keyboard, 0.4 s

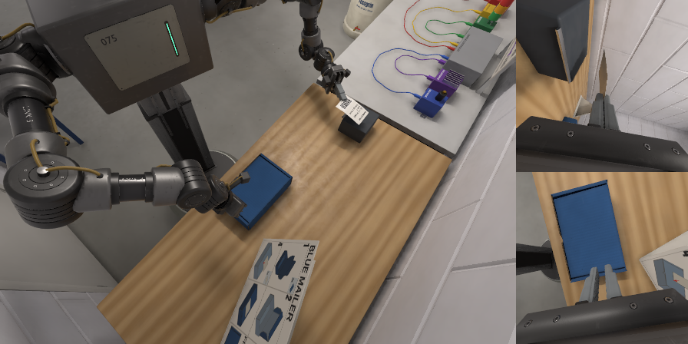R -77 767 271, 25 94 23, 75 -3 -67, 12. L 322 782 702, 27 7 -96, 6 -100 -6, 0. Base. Camera 927, -1 90 44, 100 2 0

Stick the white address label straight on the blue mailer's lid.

L> a87 f1 s69
